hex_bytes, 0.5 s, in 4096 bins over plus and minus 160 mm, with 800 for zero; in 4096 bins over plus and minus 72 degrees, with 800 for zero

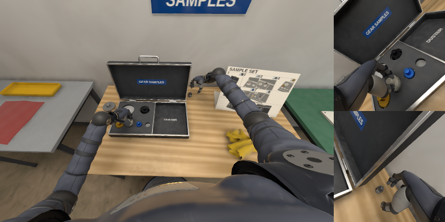R 211 573 606, -3 100 2, -51 -4 86, 52, tips 15 13 124, 24 80 126, 7 80 125, -10 40 66, -21 39 60. L -241 600 353, 1 100 4, -22 4 -98, 12, tips 15 -33 124, 24 -59 124, 6 -61 125, -10 -43 56, -22 -42 51. Base. Head -13 54. Camera 682, 0 81 58, 100 0 0

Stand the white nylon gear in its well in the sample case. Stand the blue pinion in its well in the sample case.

80A96DA0A8017FC7BE770800800800800800800800800800800800800800800800800800800800800800FFF800800800800800800800800800800800800800800800800800800800800
